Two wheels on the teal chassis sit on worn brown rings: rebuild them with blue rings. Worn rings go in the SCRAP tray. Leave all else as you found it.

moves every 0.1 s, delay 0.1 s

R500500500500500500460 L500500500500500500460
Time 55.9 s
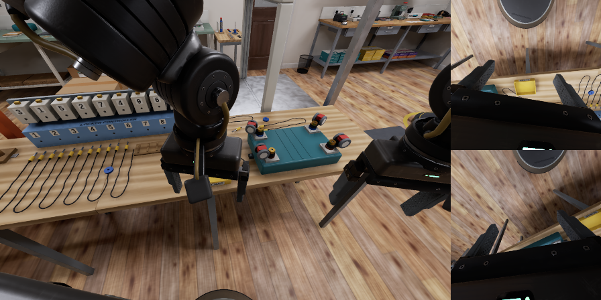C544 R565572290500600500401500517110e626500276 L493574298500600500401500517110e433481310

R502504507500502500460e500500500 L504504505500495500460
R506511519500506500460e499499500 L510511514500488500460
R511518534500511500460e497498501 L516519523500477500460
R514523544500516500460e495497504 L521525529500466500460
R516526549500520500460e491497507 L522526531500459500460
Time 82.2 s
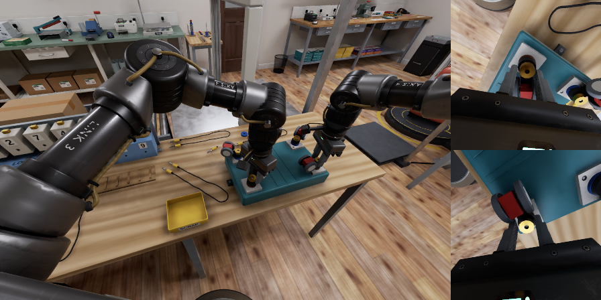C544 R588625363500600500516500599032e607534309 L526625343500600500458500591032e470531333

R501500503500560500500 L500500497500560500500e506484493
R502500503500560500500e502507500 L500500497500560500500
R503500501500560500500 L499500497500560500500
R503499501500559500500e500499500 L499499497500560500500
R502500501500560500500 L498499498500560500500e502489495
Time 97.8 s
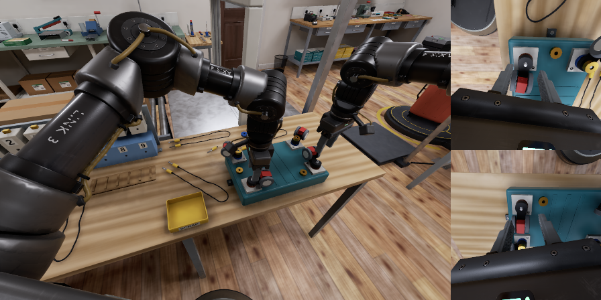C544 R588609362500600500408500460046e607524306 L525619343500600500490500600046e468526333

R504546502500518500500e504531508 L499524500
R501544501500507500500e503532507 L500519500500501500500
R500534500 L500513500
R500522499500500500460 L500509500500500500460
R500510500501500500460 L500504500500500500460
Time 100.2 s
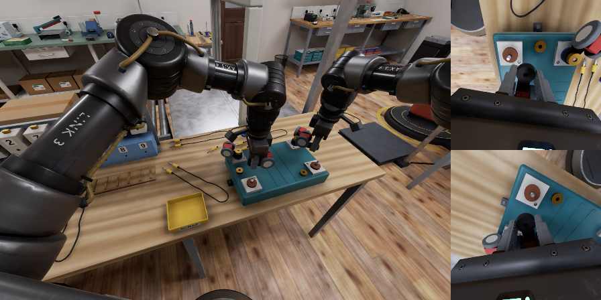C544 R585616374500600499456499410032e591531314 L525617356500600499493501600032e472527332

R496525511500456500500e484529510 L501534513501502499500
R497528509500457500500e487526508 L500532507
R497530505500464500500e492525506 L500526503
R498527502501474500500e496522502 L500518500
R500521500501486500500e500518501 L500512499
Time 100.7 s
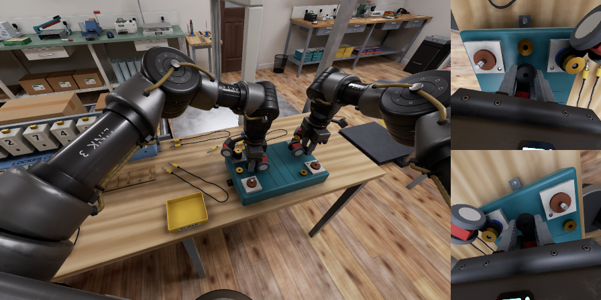C544 R583629379500600499522499403032e585544318 L525631361500600500495500600032e475538333

R501514500500495500514 L500508500500500500514
R500506500
L500503500
hold
hold
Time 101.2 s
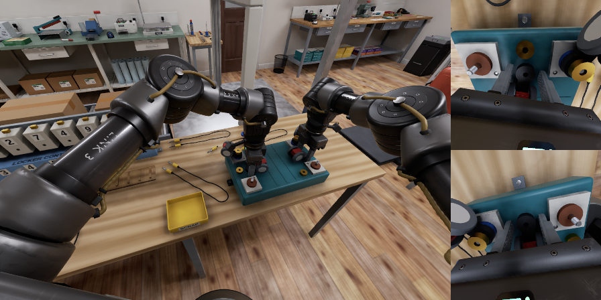C544 R583634379500600499530499405046e584547318 L525634361501600500495500600046e475539333

hold
hold
hold
R500487500 L499486500
R500472499 L500471499
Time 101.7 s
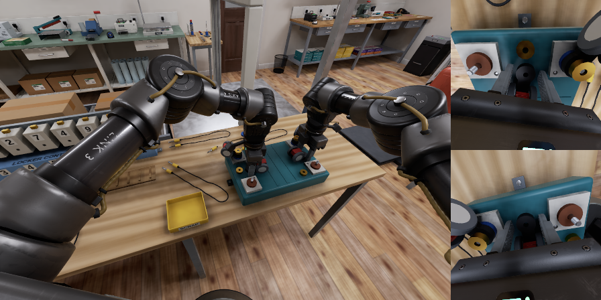C544 R583634379500600499530499405046e584546318 L525634361500600500495500600046e475538333

R501456497 L500456497
R502453492 L500453491
R508461480 L499461477e490468496
R513477467 L499477463e487475498
R516500462 L500501457
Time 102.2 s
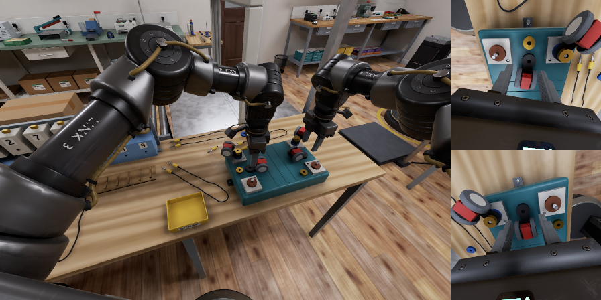C544 R585615374501600500530499405046e597531312 L525615355501600500495500600046e470524331

R514521466 L501521462
R508536479 L500536476
R503539492 L499539491
R500532499 L499532499
R499520500 L499520501
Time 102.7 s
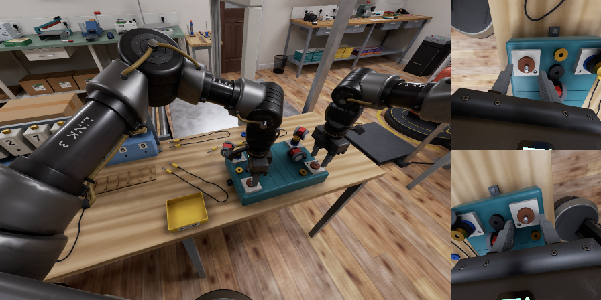C544 R589627363500600499530499405046e609538308 L525627343500600500495500600046e469533334

R500509499 L500509499
L500503499
hold
R499500500500500500460 L499500500500500500460
R499500501500500500460 L499500500500500500460
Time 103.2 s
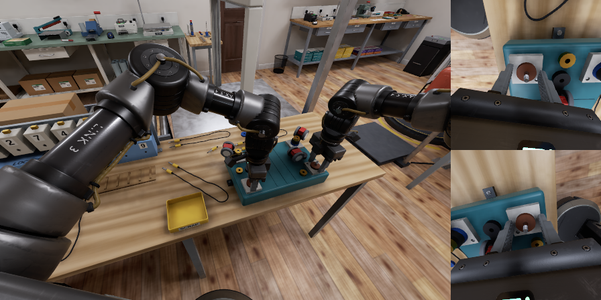C544 R589631363500600499530499405046e609539309 L525631343500600500495500600046e469535335

R500500500500500500460 L500500500500500500460
L500500500500500500490
R500500500501500500467 L500500500500500500490
L500500500500500500490
R500500500500500500500
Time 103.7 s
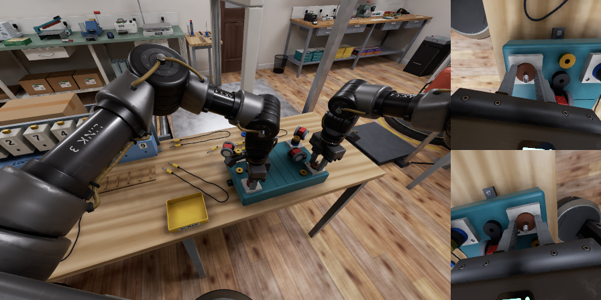C544 R589631363500600500530500405032e609539309 L525631343500600500495500600033e469535335

hold
hold
hold
hold
L500486500
L498473499
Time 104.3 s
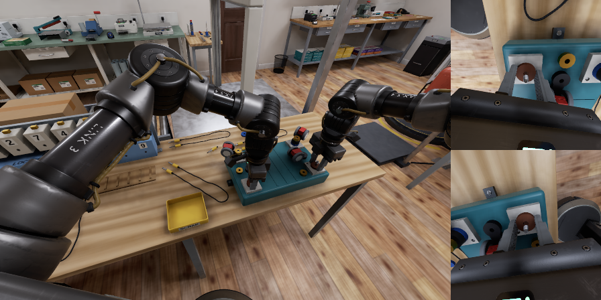C544 R589631363500600500530500405032e609539309 L525630343500600500495500600033e469534334

L492464497
L482467494500499501500e480473499
L467474489500497501500e467475502
L456482486500495500500e457480504
L450489483499495500500e450489506
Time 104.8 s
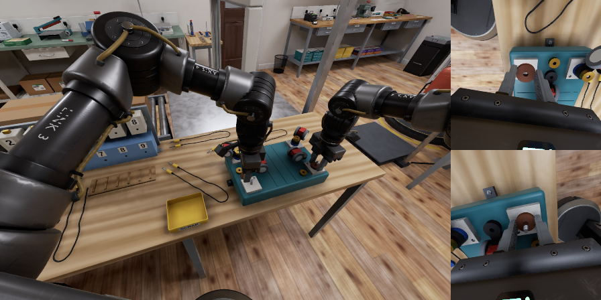C544 R589631363500600500530500405032e609540309 L513616339500600501492499600032e456522335

L448494483499494500500e449494505
L448498482499494500500e451497503
L447502483500494501500
L448505483500494501500
L449509483499493501500
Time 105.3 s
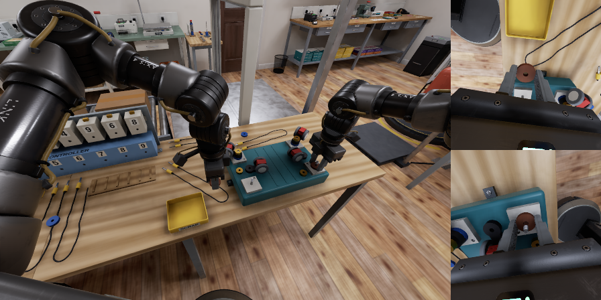C544 R589631363500600500530500405032e609540309 L488615331500600501482499598032e432521336

L451514483499493500500
L453519484500494500500
L458526486500495500500e464520498
L464532488500496500500e472525499
L478532492500497500500e484524502
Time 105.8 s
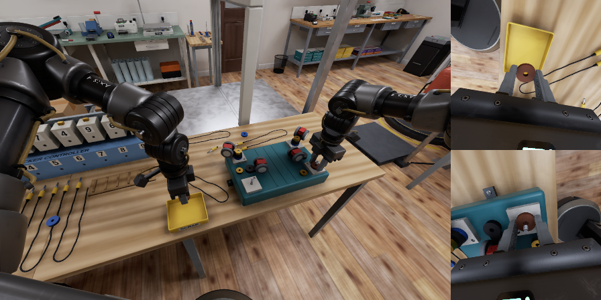C544 R589631363500600500530500405032e609540309 L465626324500600500472500596032e412530336

L489526496
R500500500 L497515499500499501500
hold
hold
hold
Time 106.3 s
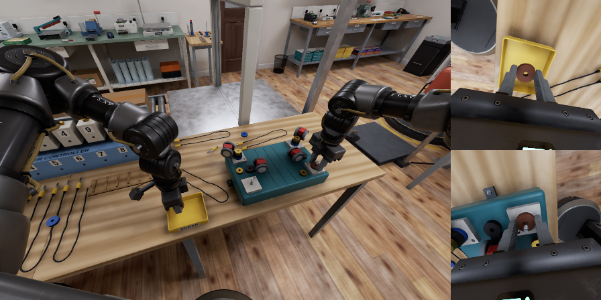C544 R589631363500600500530500405032e609540309 L462633323500600500470500595032e411535337

hold
L515503504500501500500
L528508508500502500500
L529518508500503500500
L520526505
L509529502500501499500
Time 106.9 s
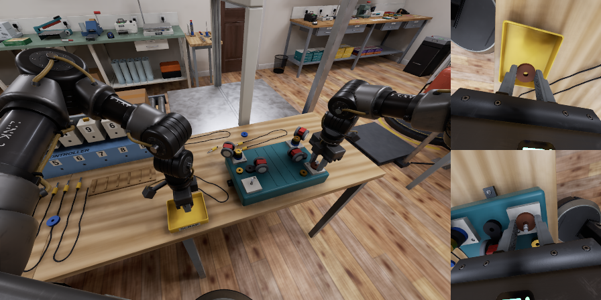C544 R589631363500600500530500405032e608540309 L471638325499600500473500596032e421541340

L502527500
L499520500
L500513500500500500511
L501506500
hold
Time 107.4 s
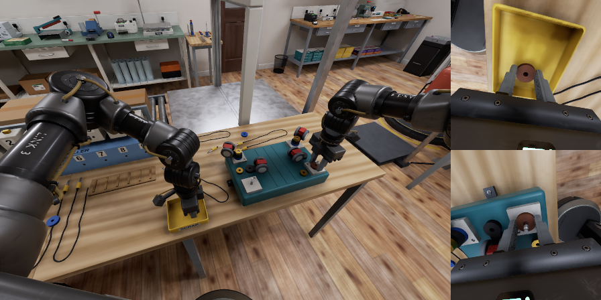C544 R589631363500600500530500405032e609540309 L473648325500600500473500596041e422549341

hold
hold
hold
R500487500 L500491500e499489500
R499474499 L500482500e498482499
R494462497e499473494 L500471500e498473498
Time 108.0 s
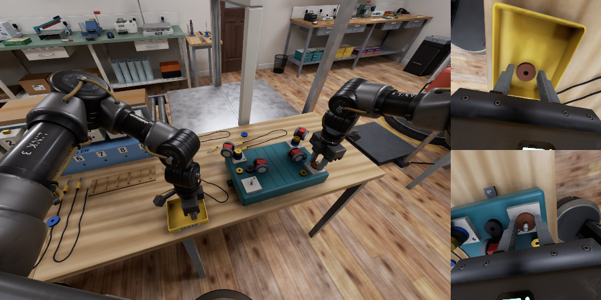C544 R589627363500600500530500405032e609537308 L473646325500600500473500596043e422546340

R487461493 L499465499
R472466487 L500458500
R461477482e492479498 L499459499
R454487479e488481500 L500459499
R452492478e485485502 L500460500
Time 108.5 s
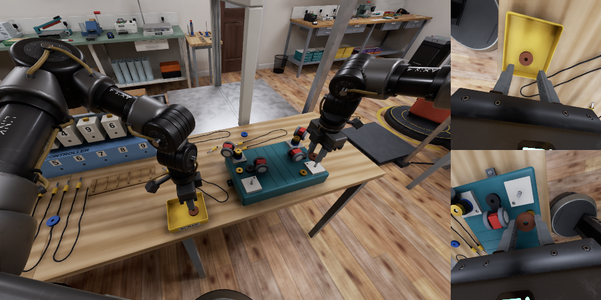C544 R575613357501600500530500405032e606525307 L473626325500600500473500596043e420530338

R453495477 L500462500
R455494478 L500466500
R464494483 L500473500
R474495488 L500481500
R487497494 L500491500
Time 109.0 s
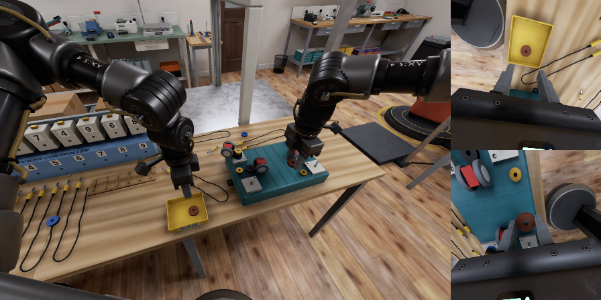C544 R556610347501600500530500405032e599522309 L473611325500600500473500596043e417518333

hold
hold
hold
hold
B500500503
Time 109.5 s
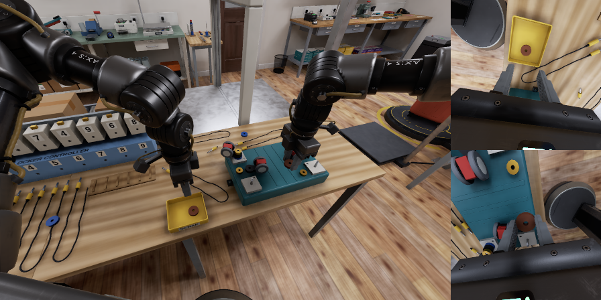C544 R554610347500600500530500405032e599522309 L473610325500600500473500596043e417517333

B501500511
B502500523
L499500500 B503500536
R497500501 B504500547
L497500500 B506500557
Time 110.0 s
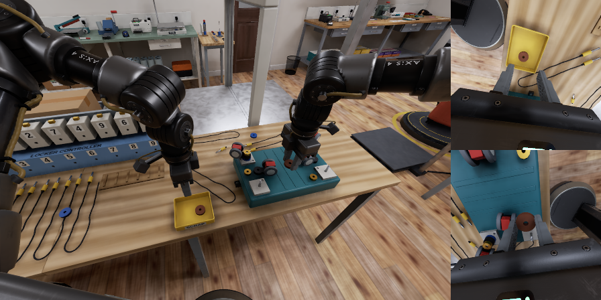C544 R554610347500600500530500405032e598522309 L473610325500600500473500596043e416517333

B507500565
B507500572
B507500576
R499499499 B507501580
B507501581
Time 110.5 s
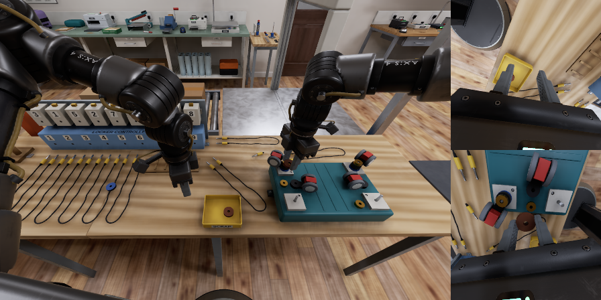C544 R554610347500600500530500405032e598522309 L472610325500600500473500596043e416518333

B507501581
B507501577
B507501572
R501500500 B506501567
B505501558
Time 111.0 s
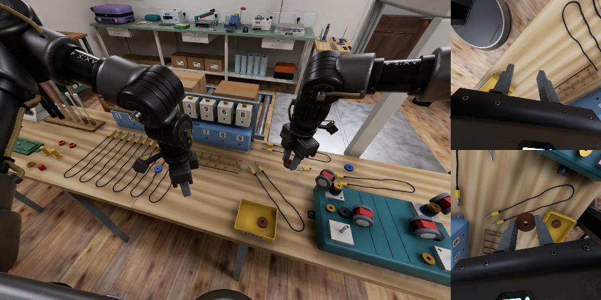C544 R554610347500600500530500405032e598522309 L472610325500600500473500596043e416518333

B504500547
R501499499 L501499499 B503500536
R502500499 B502500525
R502500499 B501500512
R502500499 L502500500
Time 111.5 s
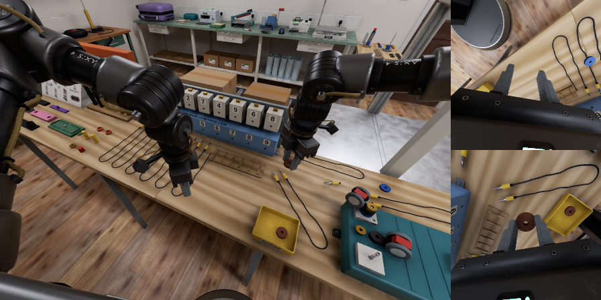C544 R554610347501600500530500405032e598522309 L473610325500600500473500596043e417517333

hold
hold
hold
hold
R495507489500505500500e500497499
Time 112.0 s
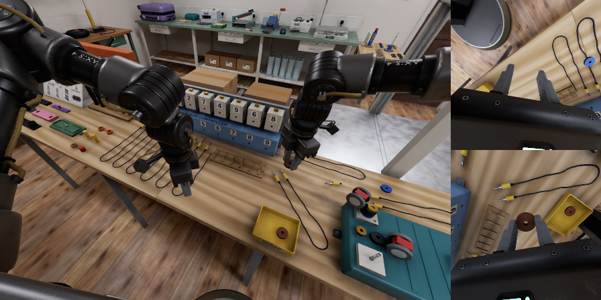C544 R554610347500600500530500405032e599522309 L473610325500600500473500596043e417518333

R490514477500510500500e500500500
R485522464500518500500e502508502
R482525459500525500500e502516505
R480528455500530500500e500520507
R480528456499532501500e495521508
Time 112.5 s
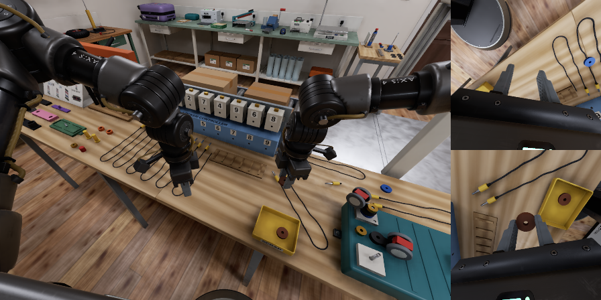C544 R547620330501600501497501400032e599526310 L473610325500600500473500596043e417518333

R480528456499531501500e491524510
R481526458499528500500e486524511
R484522465500520500500e485519509
R489516475500512500500e487513506
R494508486500506500500
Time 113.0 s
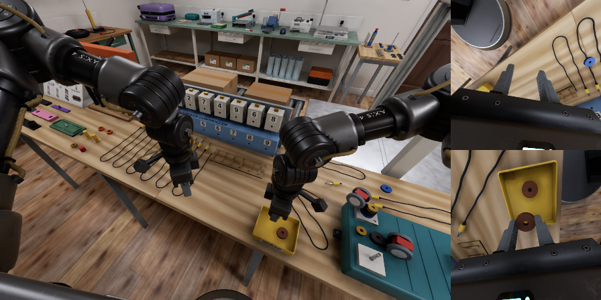C544 R539632312500600500459500409032e593535315 L473610325500600500473500596043e417517333

hold
hold
hold
R500500500
R500502500
R500515499
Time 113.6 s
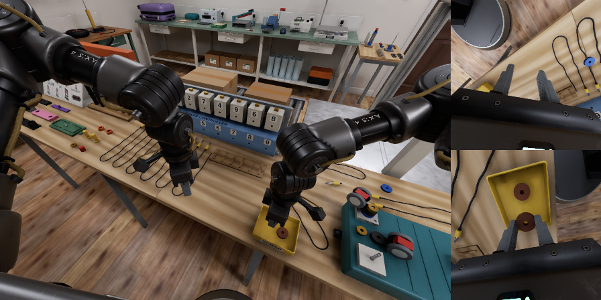C544 R538632311500600500457500410032e592536315 L473610325500600500473500596043e417517333

R500529499
R500534499
R500531500
R500522500
R500514500500500500511
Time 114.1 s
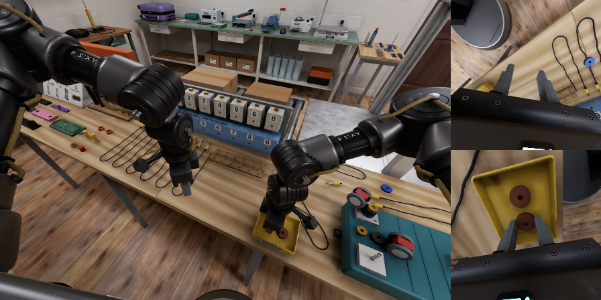C544 R538646310500600500457500410032e591549317 L473610325500600500473500596043e417517332

R500506500
hold
hold
hold
hold
R500484500500500500507 L499502504500499500507
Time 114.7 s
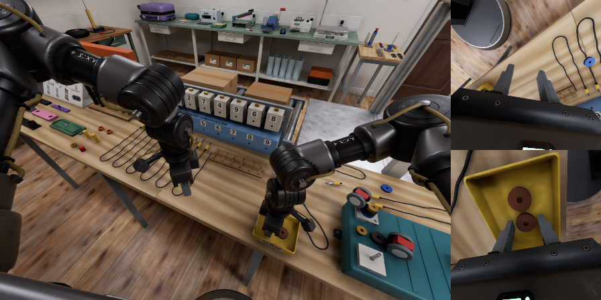C544 R538648311500600500457500410043e591550317 L473610325500600500473500596043e417517333

R502467500 L497504508
R509454503e515459493 L494506514500498500500
R519452506e524457487 L493506519500497500500
R532456510e536460480 L492506523500496500500
R543464513 L492506524500495500500
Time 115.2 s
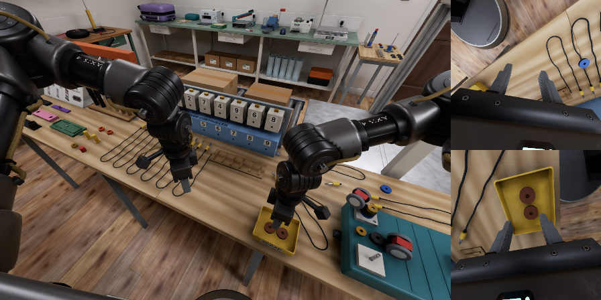C544 R545628313500600500457500410050e600533312 L470613333500600499469501595050e414521333

R550471515 L492505526501495500500
R553477516 L491505526501494500500
R554483516 L491504526500494500500
R555486517500500500500 L491503526500494500500
R556488518e534488469 L491503526500493500500
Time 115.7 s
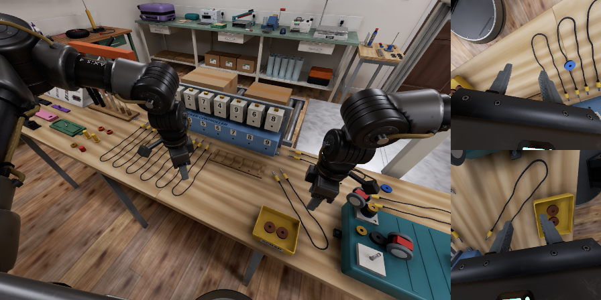C544 R571617321500600500457500410050e622526297 L466615346500600499460501592050e410524333

R557490518e526484471 L491503526501493500500
R557492518e523488473 L491503526501493500500
R557494518e521498477 L490504526501493500500
R558496517e519502480 L491505526500493500500
R558497518e515502484 L491505526500493500500
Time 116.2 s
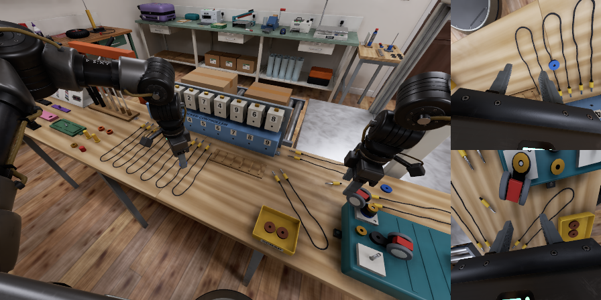C544 R599613329500600499457499410050e634523284 L461617359501600500449501586050e409527334

R557498518 L491506526500493500500
R557499518 L491507525500493500500
R557501518 L491510525500493500500
R557502518 L492512524501493501500
R557504518 L492514523501493501500
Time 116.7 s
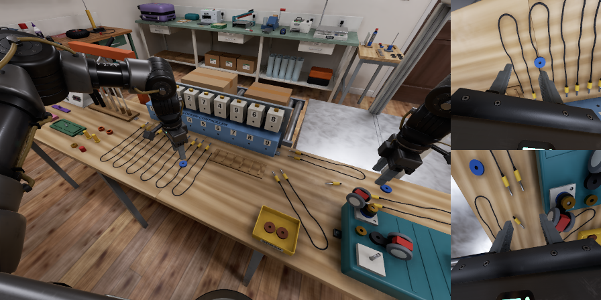C544 R628613338499600499457499410050e638526281 L457621371500600499439501579050e412531336

R557506518 L493516521501494500500
R556508518 L493519518500494500500e507511504
R554511518 L495522515500494500500
R547517516 L496524511500495500500
R536526512 L498525508501496500500
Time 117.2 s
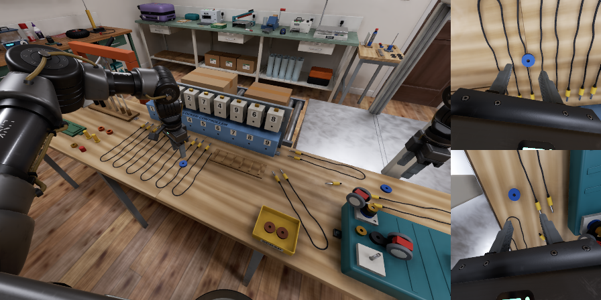C544 R655618346499600499457499410050e633533290 L454631380500600499431501573050e416538338

R520540508e489542520 L498522505501497500500
R507551504e495544513 L499518502500498500500
R501548500e497539506 L499513501
R500536500 L500510499500499500500
R499519500 L500505500
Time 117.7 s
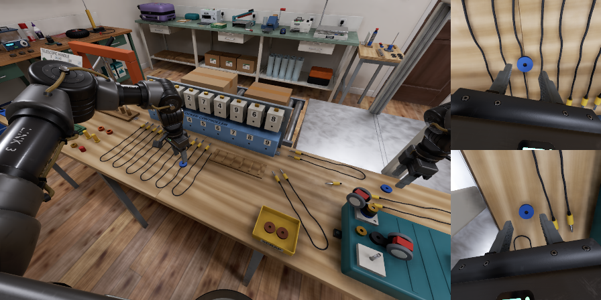C544 R661638348500600499457499410050e629552296 L453640381500600499429500570050e417544339

hold
hold
L500500499
hold
R499507500 L501506500
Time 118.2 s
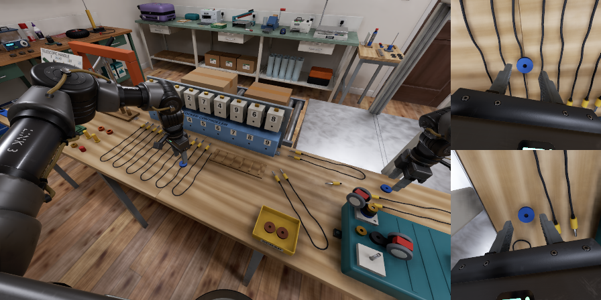C544 R661640348500600500457500410050e629553296 L454640381500600500429500570050e417544339

R498519500 L502517500
R498525500 L502524500
R499522500 L502522500
R500514500 L500514501
L500506500
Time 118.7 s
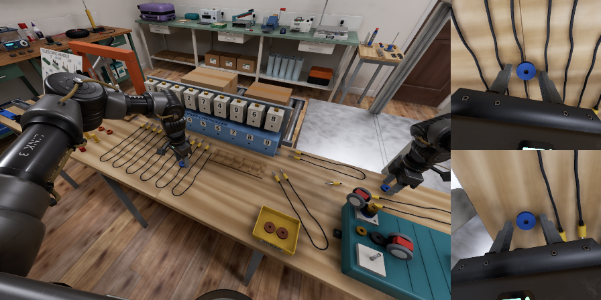C544 R660649347500600499457499410050e627559297 L454649381500600499429500570050e419550340

hold
L500500499
R500500500500500500460 L500500499500500500460
R500500500500500500460 L500500500500500500460
R500500500500500500460 L500500500500500500460
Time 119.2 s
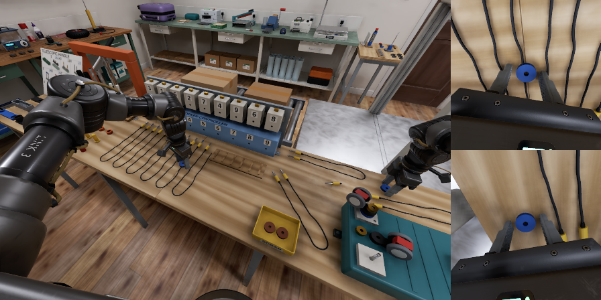C544 R660649348500600500457500410036e627560297 L455649381500600500429500570049e419550340

R500500500500500500464
L500500499500500500465
hold
L499500500
hold
hold
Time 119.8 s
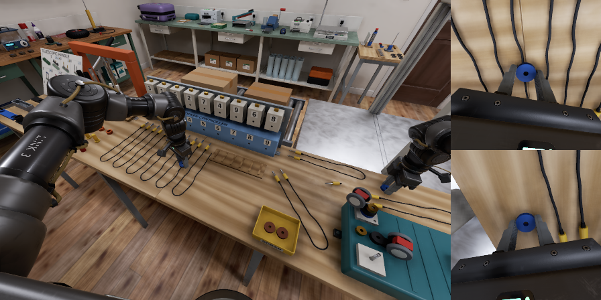C544 R660649348500600500457500410033e627560298 L454649381500600500429500570034e419550340

hold
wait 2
R500486500 L500486500
R499471500 L502472499e495477498
R495455500 L507457495501501500500
R490449499 L513453489500502500500
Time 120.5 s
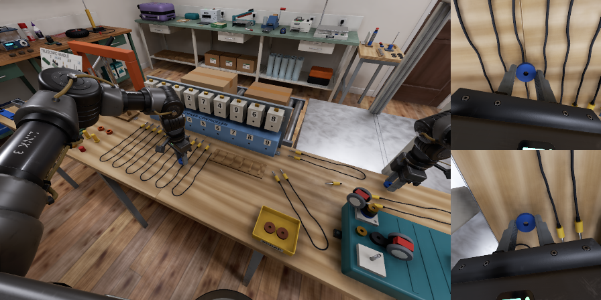C544 R659640348500600500457500410033e629553295 L455640381500600500429500570034e418543339

R481448502 L523455484500503500500
R473453503500500500500 L531464478499503500500
R463461505 L538473474499503500500
R457467505e499471495 L541480471499503500500
R452475505e494474500 L543485470500504500500
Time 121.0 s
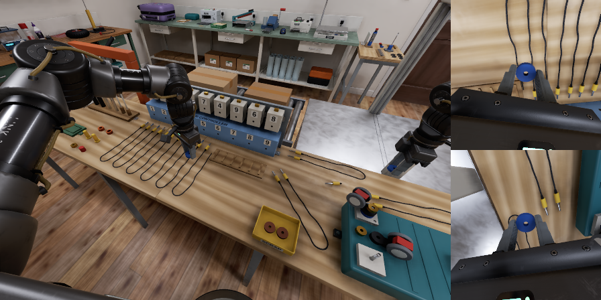C544 R645618350500600500457500410033e632536291 L471623370500600500432500574034e422533339

R448481506e490476503 L543489469500504500500
R445486507e488481505 L545491469500504500500e532486500
R445489507e486486508 L545493469500503500500e536483498
R446491506e484490511 L545494469500503500500e537486497
R446492506e480487512 L545495468499504500500e536493497
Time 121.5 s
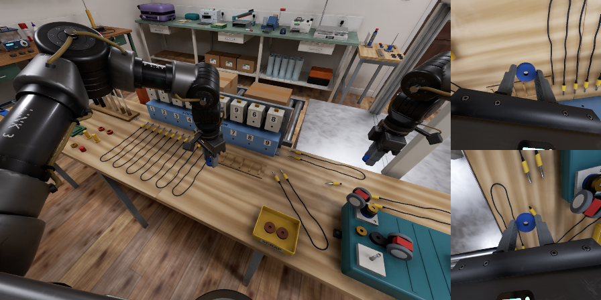C544 R619611353501600500457500410033e626527294 L493619354500600501437499578034e438527338

R445491507e477486514 L545493468e537496496
R444490507e475489515 L544493469500503499500e538496495
R445488507e474490514 L543491469500503499500
R449486506e471485513 L542490470500503500500
R459486504e475485509 L534490476
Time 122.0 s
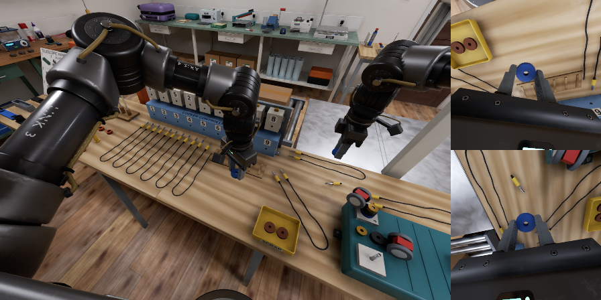C544 R592605357500600500457500410033e613520301 L515615339500600500441500581034e457524335

R472488503e482489506 L524491483500501500500
R485494502 L512495492
hold
hold
L500500500
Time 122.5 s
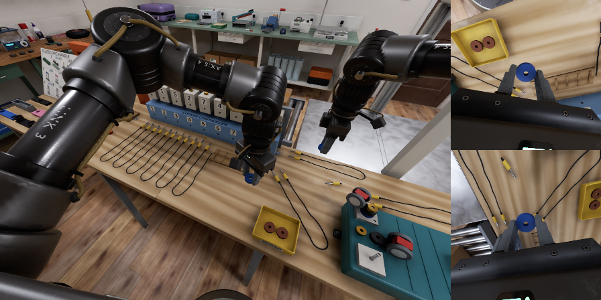C544 R584603358500600500457500410033e608518303 L521613334500600500442500582034e463523333

hold
R500499499 B500500498
B500500490
B500500478
R502500499 B500500465
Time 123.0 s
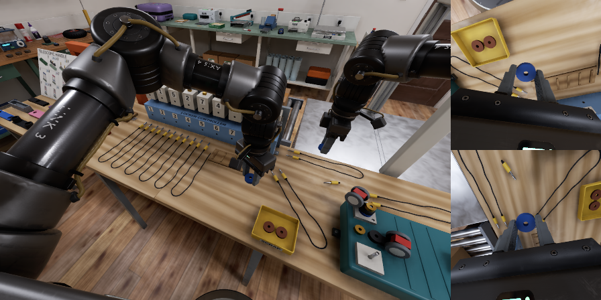C544 R584602357500600500457500410033e609518302 L521612334500600500442500582034e464523333

L502500499 B500500454
B500500444
L502499499 B500500437
R501499499 B500500430
B500500425
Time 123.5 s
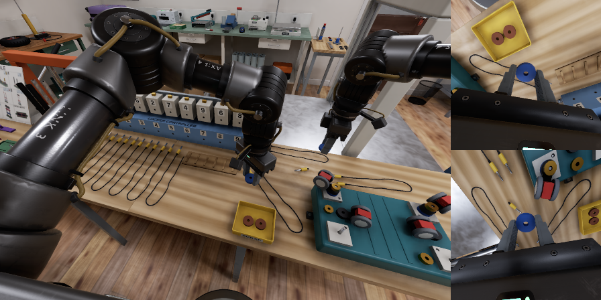C544 R585602357500600500457500410033e609518302 L521612334500600500442500582034e464522333

B500500420
B500500417
L501500499 B500500418
B500500420
B500500422
